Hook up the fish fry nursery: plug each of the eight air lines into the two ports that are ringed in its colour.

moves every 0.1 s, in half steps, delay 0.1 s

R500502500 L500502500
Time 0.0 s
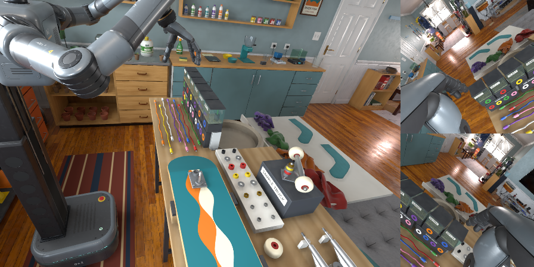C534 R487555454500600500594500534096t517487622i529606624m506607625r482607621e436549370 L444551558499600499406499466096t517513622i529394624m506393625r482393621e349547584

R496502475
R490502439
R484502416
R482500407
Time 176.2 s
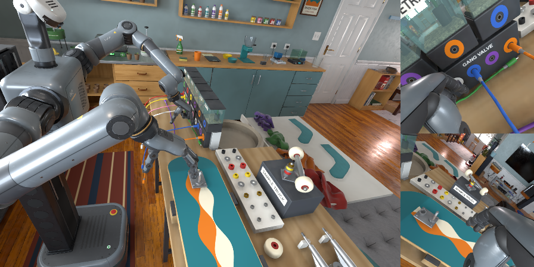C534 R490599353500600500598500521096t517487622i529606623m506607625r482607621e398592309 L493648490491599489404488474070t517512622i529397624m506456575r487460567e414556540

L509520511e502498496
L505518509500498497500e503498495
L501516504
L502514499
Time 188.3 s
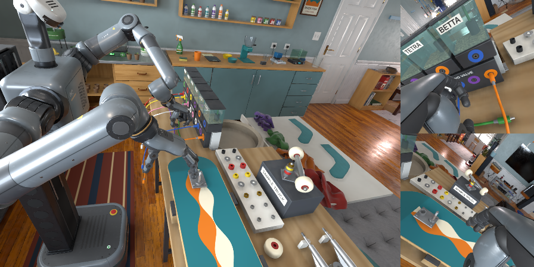C534 R490599353500600500598500521096t517487622i529606623m506607625r482607621e398592309 L491638464502600492419497441011t517474607i525437609m506456576r487459567e427546515

L504538492500496497500t500499500i500499500m500500499r500500499e514508476
L501540494t500499499i500501499
L500536497502498499500t500500501i500497501m500500501r500500501
L500530497
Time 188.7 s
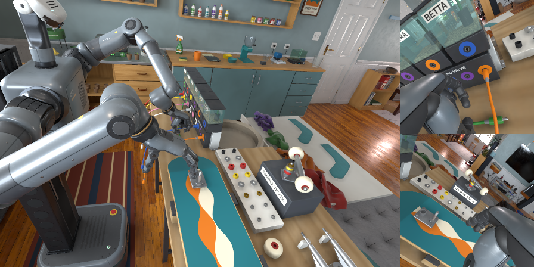C534 R490599353500600500598500521096t517487622i529606623m506607625r482607621e398592309 L493646461504600493422499438007t517471607i525438608m506456574r487460566e430549510

L502522499
L500514500
L500508500
hold
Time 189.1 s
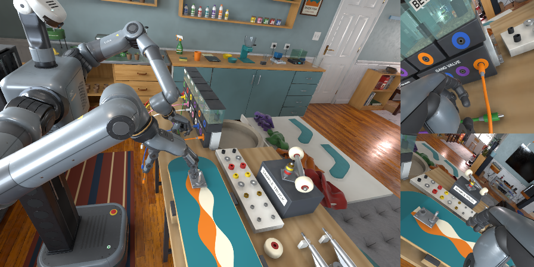C534 R490599353500600500598500521096t517487622i529606623m506607625r482607621e398592309 L493651461505600493422499437008t517471608i525437609m506456575r487460567e432551509

hold
L502518493498500507500
L506532488496500514500
L506536488494502512500
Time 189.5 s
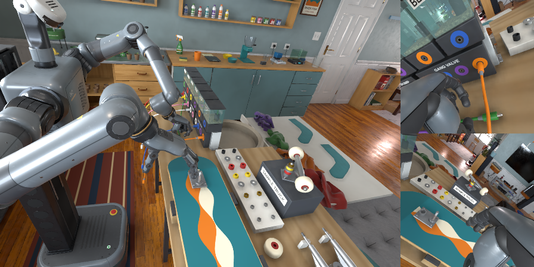C534 R490599353500600500598500521096t517487622i529606623m506607625r482607621e398592309 L493652460503600493422498437008t517471608i525437609m506456575r487460567e433553508

L507530492496502508500
L502524496498500504500
L499518498
L500512500
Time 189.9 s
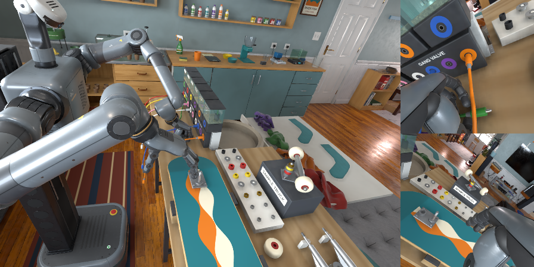C534 R490599353500600500598500521096t517487622i529606623m506607625r482607621e398592309 L494659458495599490422490438008t517471608i525437609m506456575r487460567e436558508

L500508500
L500508500
Lt500500499
hold
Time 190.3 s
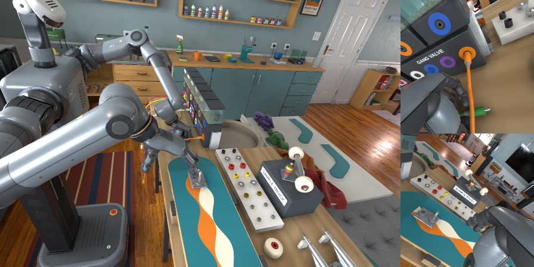C534 R490599353500600500598500521096t517487622i529606623m506607625r482607621e398592309 L494659458496599490422491438007t517471608i525438608m506456575r487460567e436559507

hold
Lt500495500i500504501
hold
hold
L497508500t500497500i500504501
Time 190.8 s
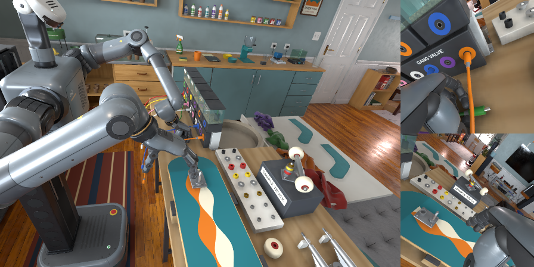C534 R490599353500600500598500521096t517487622i529606623m506607625r482607621e398592309 L495659458496599490422491438002t518467607i525441608m506456575r487460567e436559507

Li500504501
Lt500497500i500504501
Lt500500499i500501499
Lt501496497i500504497m500500498r500500498
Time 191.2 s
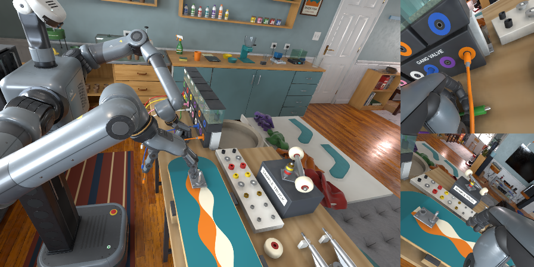C534 R490599353500600500598500521096t517487622i529606623m506607625r482607621e398592309 L495659458496599490422491438000t518465608i525445609m506456575r487460567e436559507

Lt501490495i499509495m500500497r500500497
Lt501488495i499510495
L496506508m500500497r500500497
L494504518m500500497r500500497
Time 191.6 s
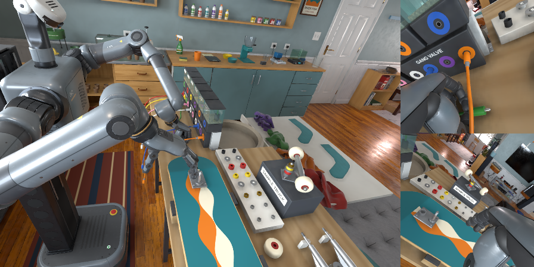C534 R490599353500600500598500521096t517487622i529606623m506607625r482607621e398592309 L494660458496599490422491438000t517463606i525446607m506456572r487460564e436559507

L491504527m500500497r500500497
L491504530i499509495m500500497r500500497
L491502530
L492502529m500500497r500499497
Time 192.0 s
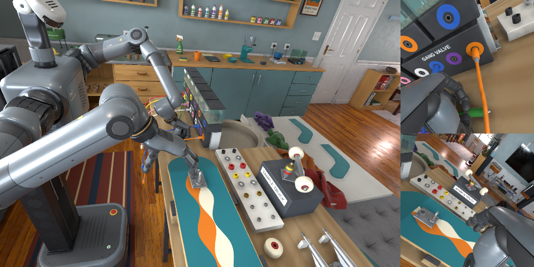C534 R490599353500600500598500521096t517487622i529606623m506607625r482607621e398592309 L493660463496599490422491438000t517463607i525447607m506456568r487460560e435558511

L493494526
L491476517t502489495m500500497r500499498
L490458510
L488446504
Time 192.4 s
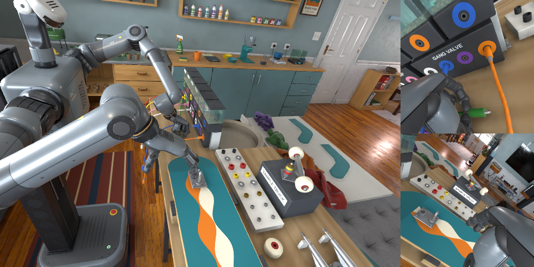C534 R490599353500600500598500521096t517487622i529606623m506607625r482607621e398592309 L491656468496599490422490438000t516463607i525447608m506456565r487458558e432555515

L488448502t502493497i499507497m500499498r500499499
L492460499t502494498i499506498
L494476499t503493497i500507496r500499499
Lt503491496i499509495
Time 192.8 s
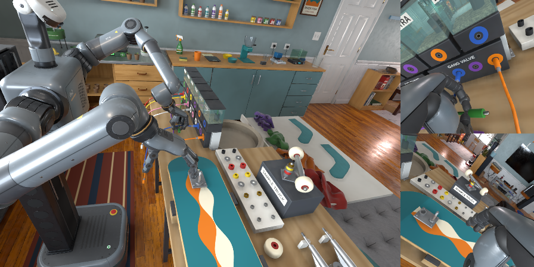C534 R490599353500600500598500521096t517487622i529606623m506607625r482607621e398592309 L489646468496599490422491438000t516463607i525447609m506455563r486457557e427550519

Lt503490495i499510494
Lt503489495i499511494
hold
Li499511493
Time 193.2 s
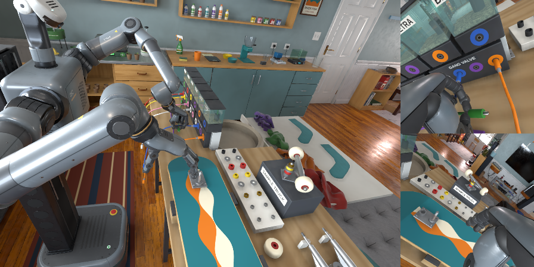C534 R490599353500600500598500521096t517487622i529606623m506607625r482607621e398592309 L489645468496599490422490438000t515462607i524447609m506455563r486457556e427549519

Lt504488495
hold
hold
hold
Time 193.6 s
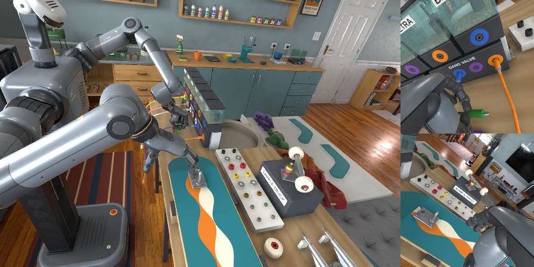C534 R490599353500600500598500521096t517487622i529606623m506607625r482607621e398592309 L489645468496599490422490438000t515462607i524447609m506455563r486457556e427549519

hold
hold
hold
hold
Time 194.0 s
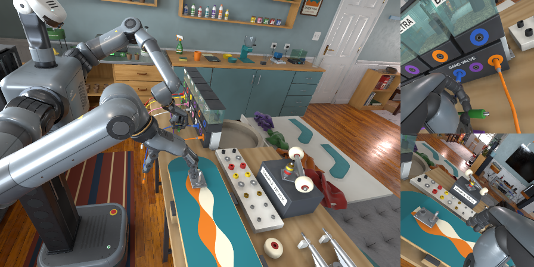C534 R490599353500600500598500521096t517487622i529606623m506607625r482607621e398592309 L489645468496599490422490438000t515462607i524447609m506455563r486457556e427549519

hold
L508462471488492497500e489482496
L515420445477484493500
L512398442473484491500
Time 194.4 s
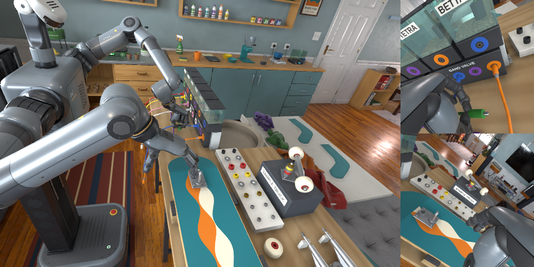C534 R490599353500600500598500521096t517487622i529606623m506607625r482607621e398592309 L490639464498599483425488435000t515462607i524447609m506455563r486457556e426548518

L507396451473488491500
L506392462473492491500
L504392469473492491500
L502390473473492491500e464472519
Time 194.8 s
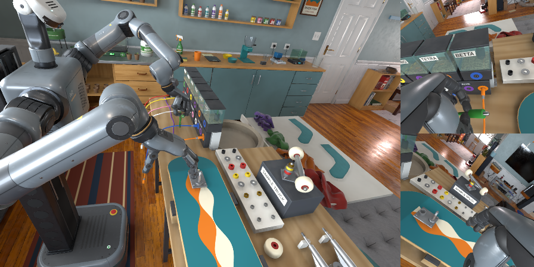C534 R490599353500600500598500521096t517487622i529606623m506607625r482607621e398592309 L492616453507593464429479432000t515462607i524447609m506455563r486457556e421542521

L497388477474492493500
L494384482477490493500
L488386489478486495500
L487386493478486495500
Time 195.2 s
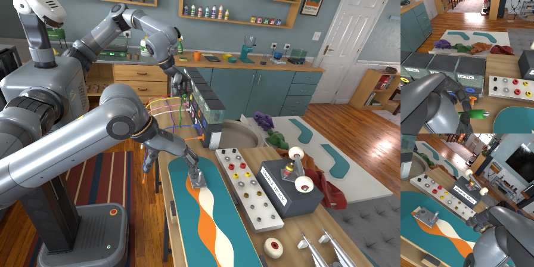C534 R490599353500600500598500521096t517487622i529606623m506607625r482607621e398592309 L492590448515584448433470432000t515462607i524447609m506455563r486457556e413537525

L485386494478486495500e465476505
L485386497479484496500e469474499
L483386495479484496500e473476496
L482390496479484496500e475478494
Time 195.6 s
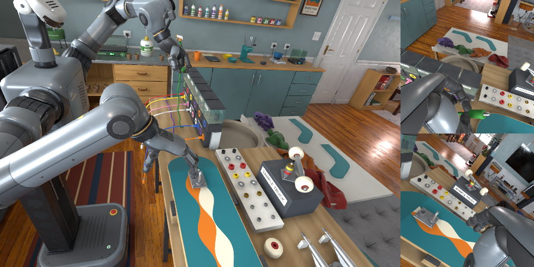C534 R490598353500600500598500521096t517487622i529606623m506607625r482607621e398592309 L489564446525574437440461430000t515462607i524447609m506455563r486457556e406533527

L476396499480482498500
L464408506483480498500
L450424514484476500500
L431448526488472502500
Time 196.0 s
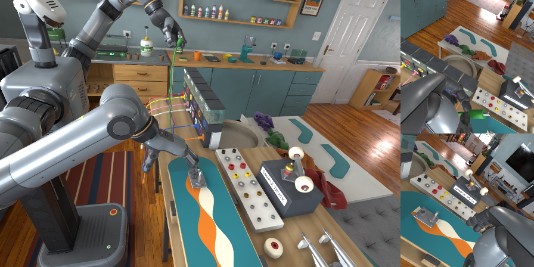C534 R490599353500600500598500521096t517487622i529606623m506607625r482607621e398592309 L483541447536564432450452428000t515462607i524447609m506455563r486457556e401528526

L415470534492468503500
L405488542495464507500t503490495i499510494e437490520
L403504551497462510500t504488494i499511493e435496524
L412520560500464510500e443506528
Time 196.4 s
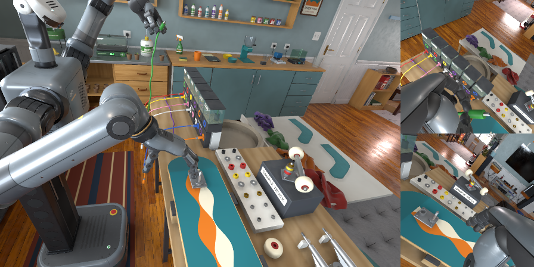C534 R490599353500600500598500521096t517487622i529606623m506607625r482607621e398592309 L468535454548561438468447422000t515462607i524447609m506455563r486457556e389526530

L426534564502466512500e452514530
L443550573504468512500e460522534
L459562581508472514500t503490495i499510494e467528536
L472572586508474517500t503493497i499508496m500500501r500500501e472532535
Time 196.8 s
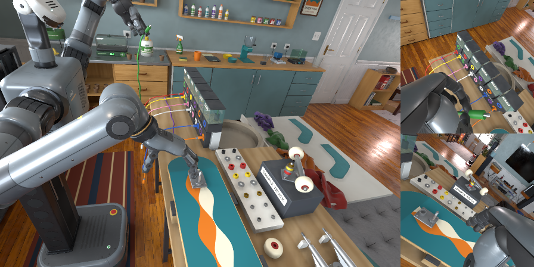C534 R490599353500600500598500521096t517487622i529606623m506607625r482607621e398592309 L450543471559566454495446416000t515462607i524447609m506455563r486457556e377529538

L476576588508474517500t503496498i500505497m500501503r500501502
L478578589508474514500m500501504r500501504
L478578589508474514500m500501505r500501504
L478578589510474515500
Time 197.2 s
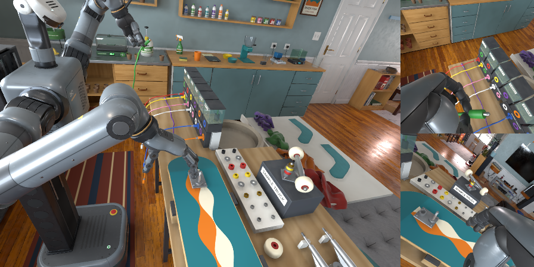C534 R490599353500600500598500521096t517487622i529606623m506607625r482607621e398592309 L445559490559574469517451414000t515462608i524447610m506456566r487458559e371538547

L478576589510474515500
L478578589510474515500
L480576587508474514500
L482576586510474513500m500500501r500501501
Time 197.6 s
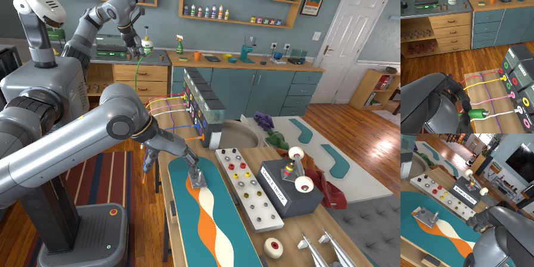C534 R490599353500600500598500521096t517487622i529606623m506607625r482607621e398592309 L440576510555582486538460417000t515462608i524447610m506456569r487458561e365550553

L485578584510476513500
L491580576510478513500
L499582567512482508500
L517584553514486504500
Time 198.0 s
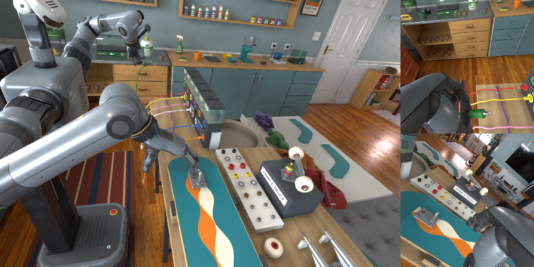C534 R490599353500600500598500521096t517487622i529606623m506607625r482607621e398592309 L437593529549587501555469422000t515462608i524447610m506456570r487459562e359559557

L529586540514492502500
L541590529514496499500
L547592521516498498500e553472496
L551592519516500498500e568466492
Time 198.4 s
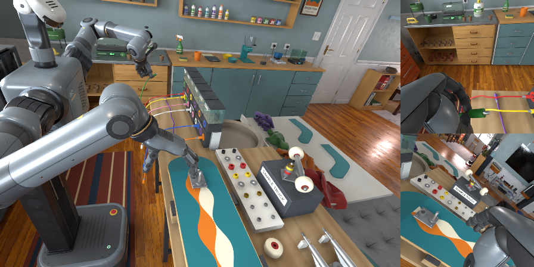C534 R490599353500600500598500521096t517487622i529606623m506607625r482607621e398592309 L444612537548587513560478423000t515462608i524447610m506456570r487459562e362560557

L552590517515500496500e578470489
L554590516513500494500
L555584518512502496500
L555578518509502498500
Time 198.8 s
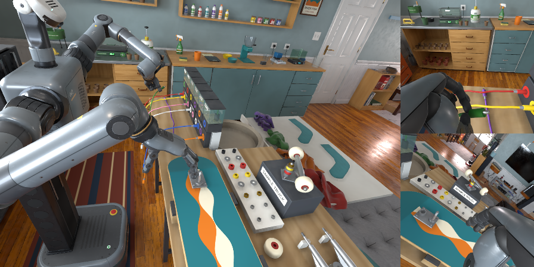C534 R490599353500600500598500521096t517487622i529606623m506607625r482607621e398592309 L455631542550584522560485421000t515462608i524447610m506456570r487459562e379554555

L558570518506500498500
L558562518
L556556519
L551550519499500498500e548514483
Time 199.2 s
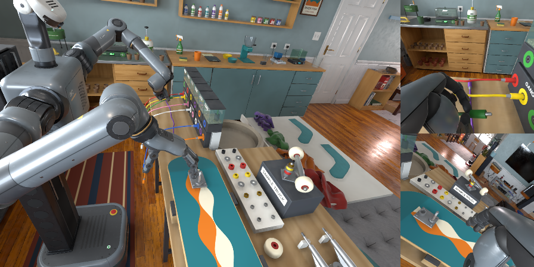C534 R490599353500600500598500521096t517487622i529606623m506607625r482607621e398592309 L467646546551582526560488421000t515462608i524447610m506456570r487459562e397556551

L544542516
L530528512
L518518506
hold
